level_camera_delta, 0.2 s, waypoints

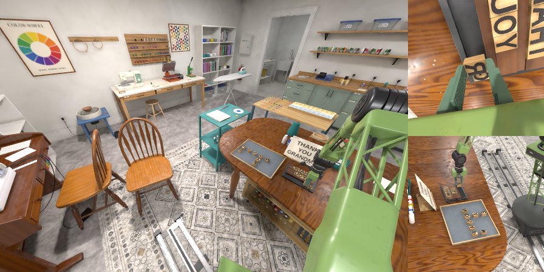R 729 840 582, 0 100 0, 70 0 72, 35. Base. Camera 878, 0 59 81, 100 0 0

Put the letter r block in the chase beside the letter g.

R502506502500500500487 B500500500
